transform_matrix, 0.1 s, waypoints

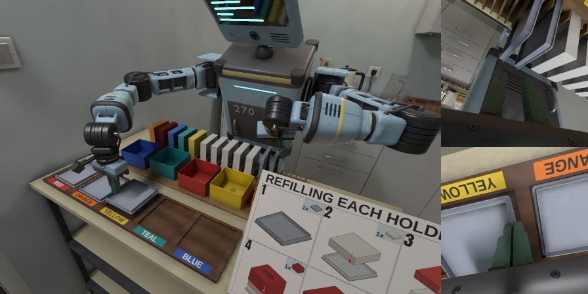R 618 -293 849, 0 1 -100, 0 -100 -1, 1. L 276 134 1010, -69 -9 -72, 28 -95 -16, 22. Base. Camera 948 252 1339, -78 -38 -49, -47 88 5
right matrix: 1.000 0.001 0.002 0.618 0.001 -1.000 0.011 -0.293 0.002 -0.011 -1.000 0.849; gripper: 0.001
left matrix: 0.668 0.285 -0.687 0.276 0.312 -0.946 -0.088 0.134 -0.675 -0.156 -0.721 1.010; gripper: 0.022
base: 0.000 0.000 0.000

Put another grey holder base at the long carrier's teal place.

right matrix: 1.000 0.000 0.007 0.618 0.000 -1.000 0.016 -0.292 0.007 -0.016 -1.000 0.849; gripper: 0.000
left matrix: 0.756 0.054 -0.652 0.253 0.054 -0.998 -0.020 0.142 -0.652 -0.020 -0.758 0.988
